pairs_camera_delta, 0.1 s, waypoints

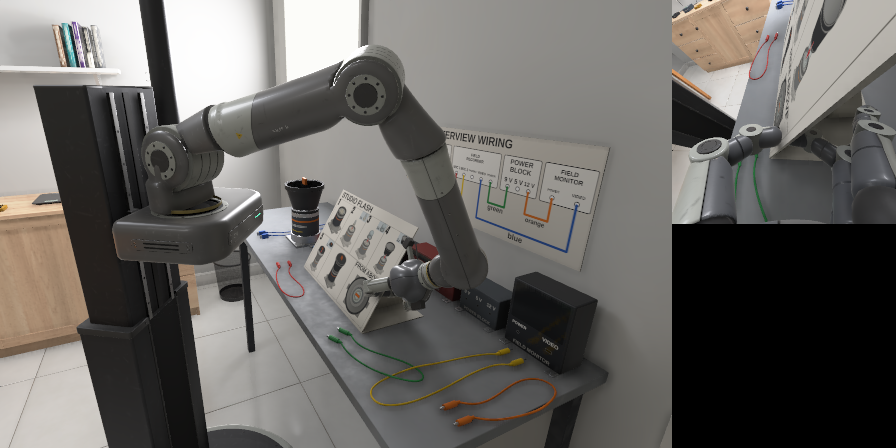R 106 177 969, -54 35 77, 84 17 52, 0, tips 0 -14 158, 30 102 174, 0 8 159, -30 102 174. Base. Camera 579, 1 -94 -33

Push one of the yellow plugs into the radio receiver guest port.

position x=-6 y=+1 z=-4 rotation rx=+0.0 ry=+0.9 rz=-0.4 thumb thumb_x=+0 thumb_y=+7 thumb_z=-4 index index_x=+0 index_y=+6 index_z=-4 middle middle_x=+0 middle_y=-9 middle_z=-5 ring ring_x=+0 ring_y=+6 ring_z=-4 | base forward=+0 left=+0 turn_left=+0.0
